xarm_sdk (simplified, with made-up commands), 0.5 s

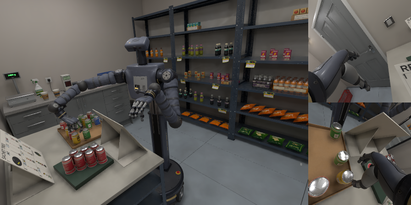R 511 -364 128, 2 -4 -100, -45 89 -5, 62, tips 15 8 124, 24 85 125, 6 85 125, -10 40 66, -22 39 59. L 538 224 327, 57 0 -82, -82 0 -57, 96, tips 15 12 123, 21 -106 124, 4 -106 125, -13 -107 122, -28 -104 102. Base. Camera 1188 694 694, -82 -45 -34, -45 89 -9
right.set_servo_cartesian([511.0, -363.6, 128.2, -177.4, 0.0, -153.1])
right.set_gripper_position(546)
right.move_thumb(15.0, 8.4, 124.4)
right.move_index(24.2, 85.3, 125.2)
right.move_middle(5.8, 84.7, 125.2)
right.move_ring(-10.0, 39.8, 66.3)
right.move_little(-21.6, 39.3, 59.1)
left.set_servo_cartesian([538.5, 224.3, 327.3, -145.1, -0.1, -90.0])
left.set_gripper_position(850)
left.move_thumb(15.0, 12.0, 123.1)
left.move_index(21.1, -105.7, 124.2)
left.move_middle(4.0, -106.2, 125.3)
left.move_ring(-12.6, -106.9, 121.5)
left.move_little(-28.1, -104.4, 102.2)
base.move(0.0, 0.0, 0.0)

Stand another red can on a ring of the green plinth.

right.set_servo_cartesian([478.8, -469.0, 119.7, -180.1, 0.2, -173.6])
right.set_gripper_position(549)
right.move_thumb(14.8, 9.0, 124.4)
right.move_index(24.2, 85.5, 125.2)
right.move_middle(5.8, 84.9, 125.2)
right.move_ring(-10.0, 39.8, 66.4)
right.move_little(-21.4, 39.3, 58.5)
left.set_servo_cartesian([538.3, 224.6, 327.6, -145.2, -0.1, -89.9])
